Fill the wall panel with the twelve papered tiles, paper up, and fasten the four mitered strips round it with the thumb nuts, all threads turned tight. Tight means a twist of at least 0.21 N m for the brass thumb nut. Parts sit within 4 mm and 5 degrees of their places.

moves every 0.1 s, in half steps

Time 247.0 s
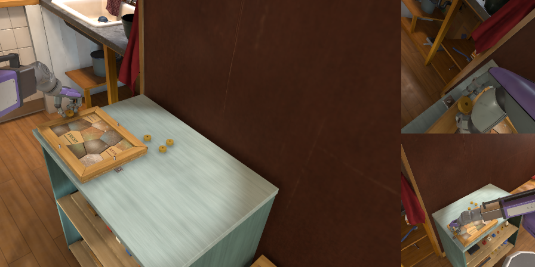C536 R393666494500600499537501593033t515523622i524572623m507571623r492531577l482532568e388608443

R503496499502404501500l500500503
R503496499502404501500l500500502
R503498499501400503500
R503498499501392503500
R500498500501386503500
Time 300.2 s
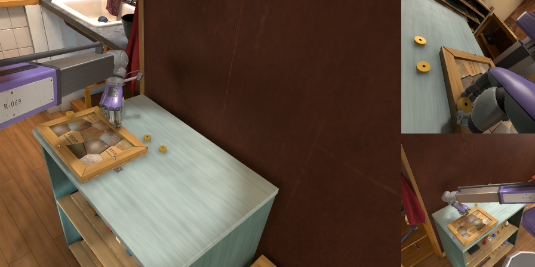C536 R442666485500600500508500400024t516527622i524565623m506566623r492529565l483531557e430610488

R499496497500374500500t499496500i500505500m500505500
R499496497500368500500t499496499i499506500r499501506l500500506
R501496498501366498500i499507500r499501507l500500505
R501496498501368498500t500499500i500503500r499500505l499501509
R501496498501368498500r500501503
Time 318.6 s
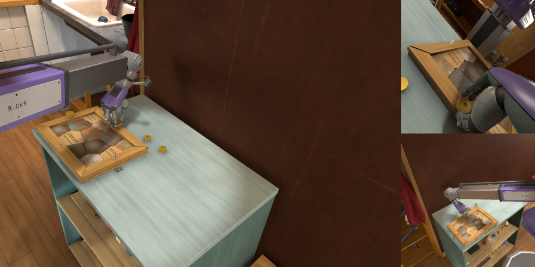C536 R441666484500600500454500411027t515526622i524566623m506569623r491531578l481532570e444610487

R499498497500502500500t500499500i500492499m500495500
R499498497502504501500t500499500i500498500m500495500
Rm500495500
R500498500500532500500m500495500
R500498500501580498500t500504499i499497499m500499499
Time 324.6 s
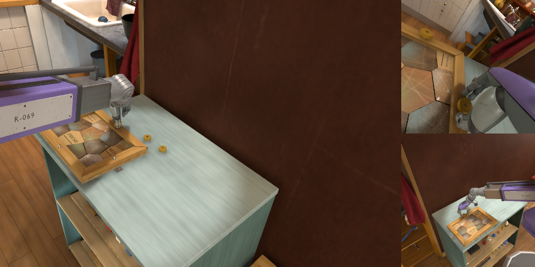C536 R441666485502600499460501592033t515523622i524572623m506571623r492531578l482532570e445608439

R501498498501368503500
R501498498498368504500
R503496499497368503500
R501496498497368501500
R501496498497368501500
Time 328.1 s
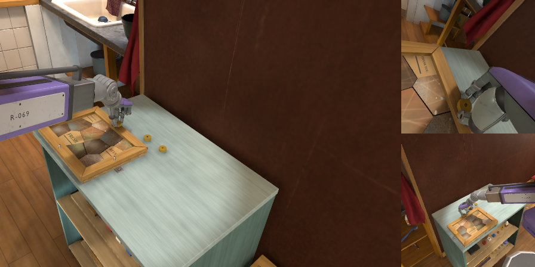C536 R441666485500600499525501597019t514529622i523562623m505564623r492528565l483530558e432608434

R503498499500596500500m500482491r499501498l501501499
R503498499503602499500
R503496497501606498500t506530487i498483495m500482492
R505496498501592498500t508532486m499480491r500500498
R506496496501570498500t510531486
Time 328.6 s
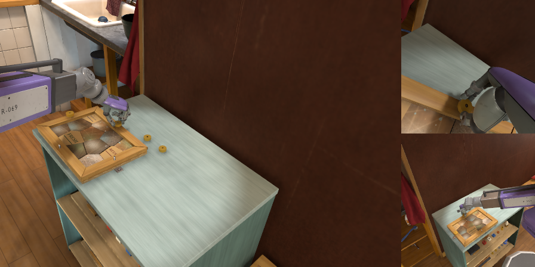C536 R441666485500600501587500549018t508529621i524559622m509565623r492528564l483531556e416608443

R504496495500558500500t512532485l500500501
R502496494498556499500
R502496494498554499500t515532485i497487496m495478490
R503496493498554499500
R503496493499556502500t517533485m495477489
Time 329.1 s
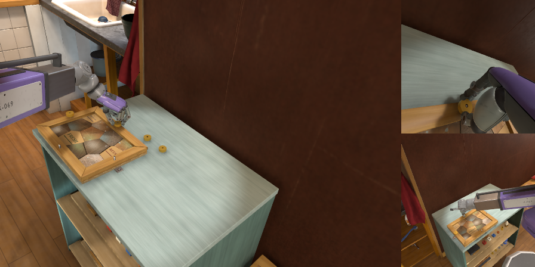C536 R442666486501600501600499506017t507530621i525558622m509566624r492528564l483531557e411609454

R501496492499554502500
R501496492499544502500t519533484m495476488
R501496492497530501500
R499498497500498500500t520534483m493475487
hold
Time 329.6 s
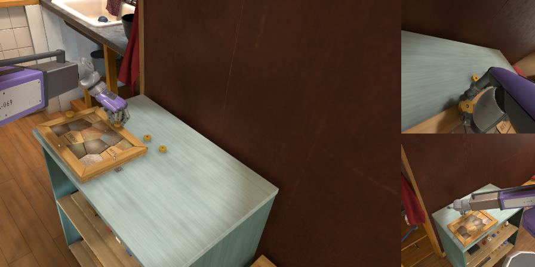C536 R442666486501600501599499486017t508529622i525557622m509566624r492528564l483531557e411609462

Rt522535482
hold
Rt520535482m497476487
Rt515532486i497489497m498479491
R501496498t508515495i498495498m498490496r500500499
R501496498497504501500t498500500i499500500m499500500r500500501l501500500
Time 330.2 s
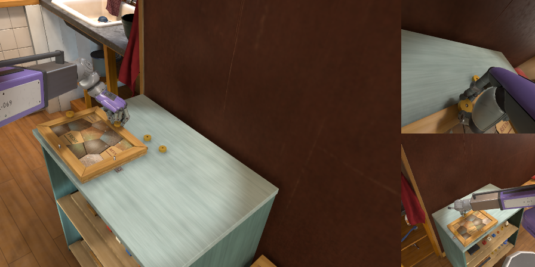C536 R442666486501600501599499488018t512529622i526558622m507566624r492528564l483531557e411609460

Rt499499500m501501500r499500500l500500499
Ri499501500m501501500r500500499l499500500
Rt500500499r500500499l500500501
Rt500499499i500502500m500501499l500500501
Rt501496499i500506501m500505499r500500502l501500502
Rt503494500i500512501m499508499r500499505l500500508
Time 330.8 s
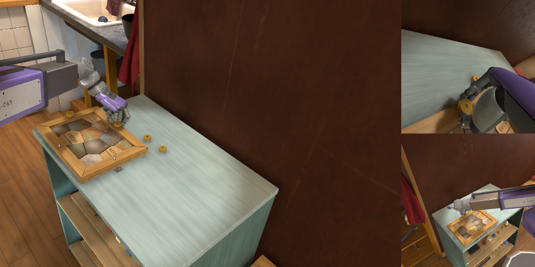C536 R442666486501600500599499486025t511525621i525562623m507569623r492528564l482531557e411609461

Rt504493500i498516500m499509499r499501509l500500506
Rt503497501m499505500r499501507l500501509
Ri499504499m500501500l500501503
Rt501501500i500499500m500498500r500501503l501500505
Rm500497500r500501503l500500505
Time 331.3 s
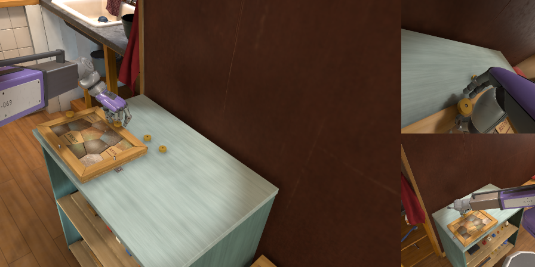C536 R442666485501600500599499486040t514520622i524575623m506576623r492529574l482531566e411609461

Rr500501503
R502498501r500501502
Rr500501501l500501502
Rr500501501
hold
hold
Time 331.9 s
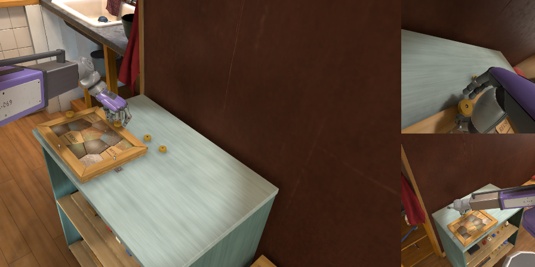C536 R442666486500600500599499486039t515521622i524574623m506574623r492531578l482532570e411609462

R499478497501498498500
R499460497501496498500
R500464496
R501484498
hold
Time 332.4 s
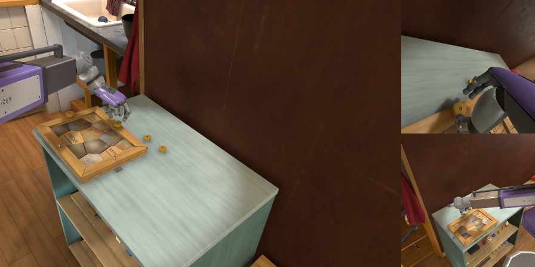C536 R442660486501600500599499488039t515521622i524574623m506574623r492531578l482532570e410605460

hold
hold
B500496500
B498485500
B496470500
B493456500
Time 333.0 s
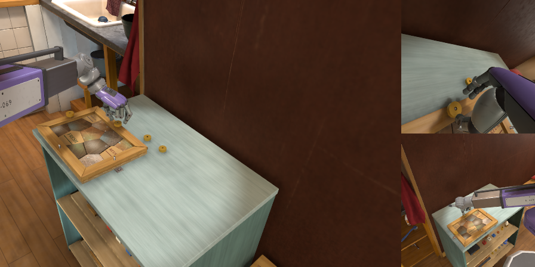C536 R444661481501600500599499488039t515521622i524574623m506574623r492531578l482532570e413605455

B492447500
B492442500
B493445500
B493452500
B494464500
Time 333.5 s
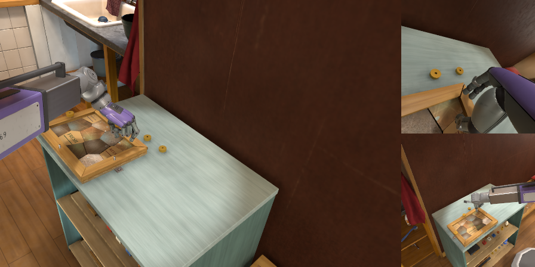C536 R455660454501600500599499488039t515521622i524574623m506574623r492531578l482532570e424605429

B497478500
hold
hold
hold
hold
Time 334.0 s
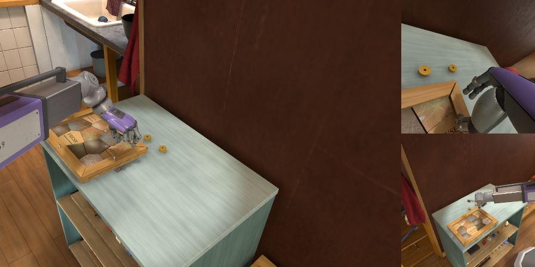C536 R457661450501600500599499488039t515521622i524574623m506574623r492531578l482532570e426605425

hold
hold
hold
R517490505500486500500t500501500i500499500
R538482514500470500500
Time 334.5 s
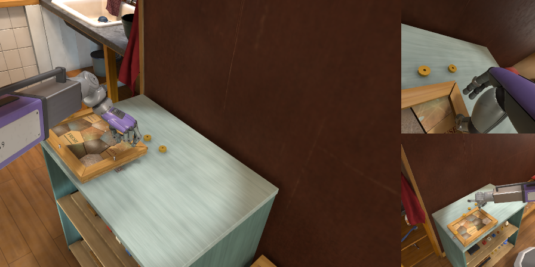C536 R458660450501600500600499491038t515521622i524574623m506574623r492531578l482532570e427604424

R564484523500450500500
R582492531500434500500
R593498536502426501500
R593502538502426501500
R580514532502436501500
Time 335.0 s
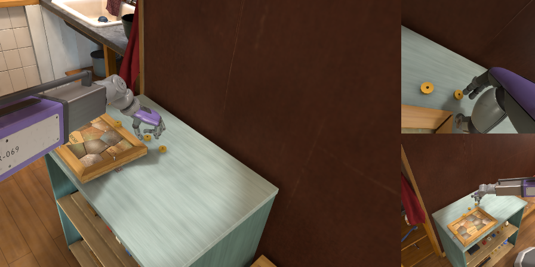C536 R477658458500600500591500542037t515521622i524573623m506574623r492531578l482532570e447603419

R564528523500448500500
R542536514503466499500
R523534508503482499500
R508522501
R503508499500498500500
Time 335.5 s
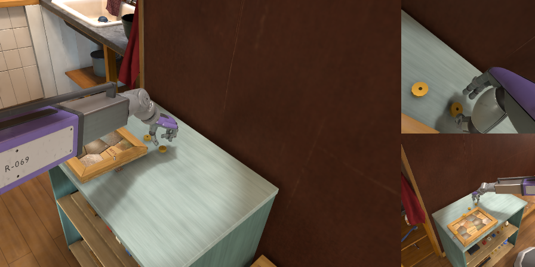C536 R487666462500600500576500565037t515522622i524573623m506574623r492531578l482532570e459609418

hold
hold
hold
R499520497
R499542497
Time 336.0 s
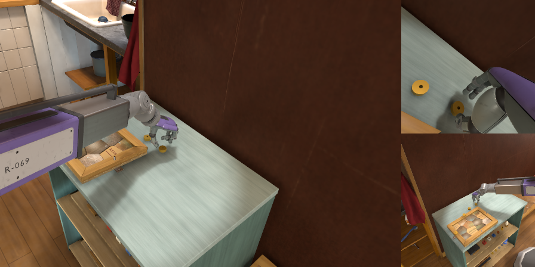C536 R487669462500600500576500565037t515522622i524573623m506574623r492531578l482532570e459610418

R500544500
R500528500
R499512497
R499502497
hold
hold
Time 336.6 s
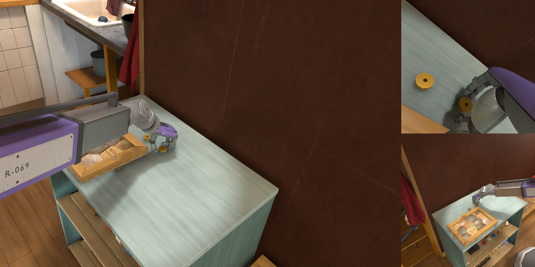C536 R487674462500600500576500565037t515522622i524573623m506574623r492531578l482532570e459616418

hold
Rt500501500i500497500m500498500
Rt500504500i500494500m500495500
Rm500495500
Rt500504500i500494500m500495500
Rt500504500i500494500m500495500
Ri500494499m500495500
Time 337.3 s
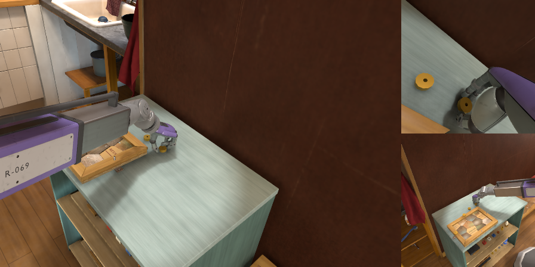C536 R487674462500600500576500565026t515526622i524566623m506568623r492531578l482532570e459616418

Rt500504500i500494499m500495500
Rt500499500i500499500m500495500
Rt501504499i499499500m500498499
Rt501512497i499496499m500496498r500499497l501500498
Rt502519494i498492498m500493497r500499496l502499496
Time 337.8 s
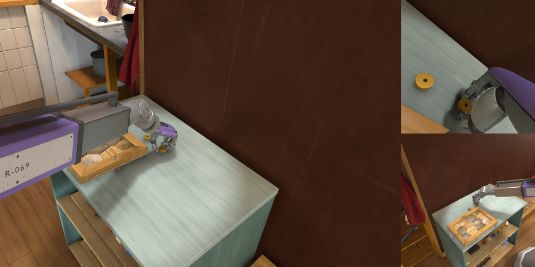C536 R487674462500600500576500565023t515526622i524564623m506564623r492531578l482532570e459616418

Rt501515496i499493499m500494498r500499496
Ri499492498m499492497r500499496l502499496
Rr500499496l502500496
Rt501514496r500499496l501499496
Rt502515495m500492497r500499496l501499496
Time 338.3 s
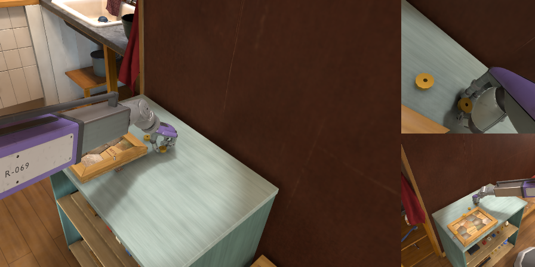C536 R487674462500600500576500565021t515528622i524563623m506564623r492530572l484530563e459616418

Rr500499496l500499496
Rt502516495r500499496
R501484498502498501500i498492498r500499496
R499458497m500491497r500499496l501501499
R487436494500482500500t502517495i498491498r500500496l501501499
R465428491500456500500
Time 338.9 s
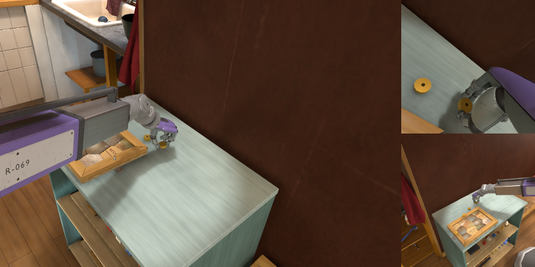C536 R486668462500600500573500568021t515528622i524563623m507564623r492528567l484530558e459611417

R446436488500432500500t502518494i499490498m499490496r500500497l500501499
R436454486500420500500t502519493
R435474485500416500500r500500497
R435488485501414503500t502520493
R433496484501412503500
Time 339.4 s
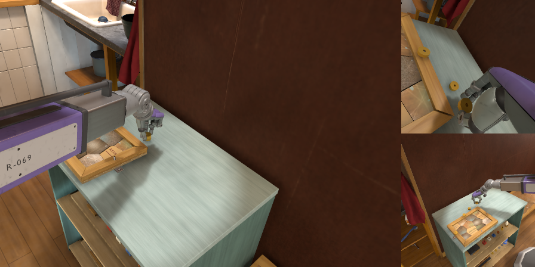C536 R471658459501600500517500599020t514528622i524562623m506564623r492528564l483531556e460602408

R432498486501412503500
R432498486499412502500
R432498486499412502500
R432500486499412502500
R430500485501410503500
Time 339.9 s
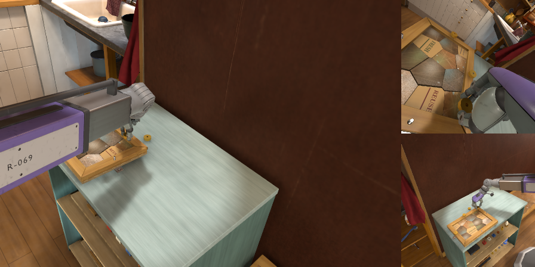C536 R455658456501600500446500584020t514528622i524562623m506564623r492528564l483531556e462602411

R430498485499412502500
R433498484499412502500
R433498484499412502500
R432500486499414502500t504520494m500489496
R432500486497414501500
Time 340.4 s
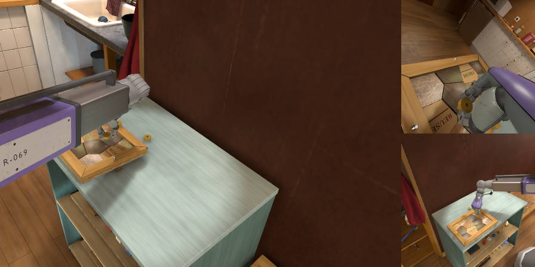C536 R438658452500600502403500525020t514528622i524562623m506564623r492528564l483531556e457603425

R432498486497412501500
R432498486497412501500
R433498484498412499500
R433500484498414499500
R431500483498412499500
